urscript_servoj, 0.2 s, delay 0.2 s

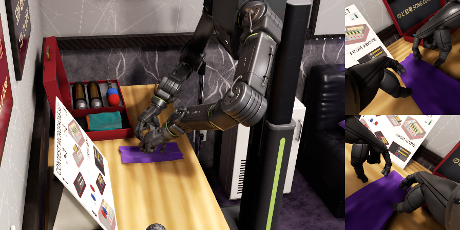R joints 14 17 -61 102 -3 -57 60, 391 63 47, -2 29 -96, 97 22 5, 41, tips 13 13 104, 20 66 105, 5 66 105, -9 34 55, -18 33 50. L joints 43 58 -97 114 -2 -35 97, 388 148 48, -3 -30 -95, -98 20 -4, 41, tips 12 -13 105, 20 -66 106, 5 -67 105, -8 -34 56, -17 -33 50. Torso joints 845. Base. Camera 612 1489 911, -18 -86 -47, -98 19 3
servoj([0.2385, 0.2963, -1.0624, 1.7842, -0.0474, -0.9958, 1.0517]) # right
rq_move(126) # right
set_thumb([0.013, 0.013, 0.104]) # right
set_index([0.020, 0.066, 0.105]) # right
set_middle([0.005, 0.066, 0.105]) # right
set_ring([-0.009, 0.034, 0.055]) # right
set_little([-0.018, 0.033, 0.050]) # right
servoj([0.7559, 1.0117, -1.6909, 1.9921, -0.0430, -0.6137, 1.6863]) # left
rq_move(124) # left
set_thumb([0.012, -0.013, 0.105]) # left
set_index([0.020, -0.066, 0.106]) # left
set_middle([0.005, -0.067, 0.105]) # left
set_ring([-0.008, -0.034, 0.056]) # left
set_little([-0.017, -0.033, 0.050]) # left
set_torso([0.845])
set_base([0.000, 0.000, 0.0000])

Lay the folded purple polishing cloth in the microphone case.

servoj([0.2348, 0.2927, -1.0628, 1.7649, -0.0571, -0.9792, 1.0553]) # right
set_thumb([0.012, 0.013, 0.104]) # right
set_little([-0.018, 0.033, 0.049]) # right
servoj([0.7402, 0.9958, -1.6847, 1.9712, -0.0623, -0.6102, 1.6972]) # left
set_base([0.000, 0.000, -0.0001])
